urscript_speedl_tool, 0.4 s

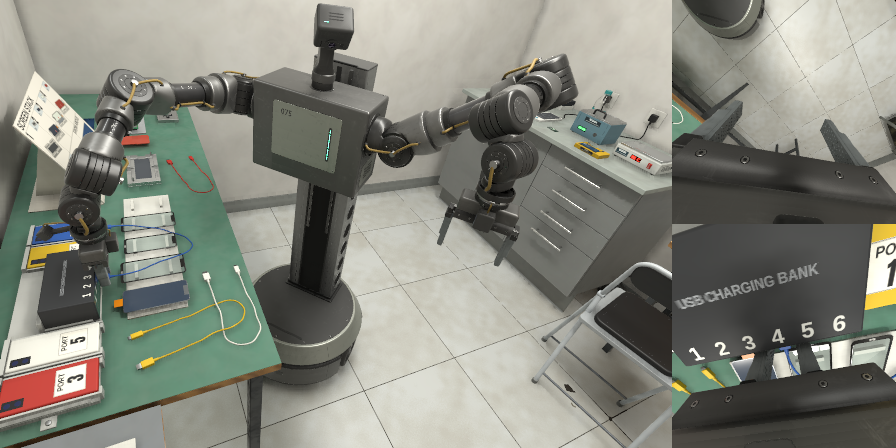R -451 720 661, 1 100 1, -41 -1 91, 30. L 350 492 621, 0 100 0, 91 0 -41, 110. Base. Camera 765, 8 60 80, 99 -14 0

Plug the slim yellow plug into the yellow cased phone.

speedl(in_tool([-0.008, 0.013, -0.073, 0.02, 0.05, 0.00]), a=5) # right
rq_move(214) # right
speedl(in_tool([0.000, 0.000, 0.000, 0.00, 0.00, 0.00]), a=5) # left
rq_move(0) # left
set_base([0.000, 0.000, 0.000])
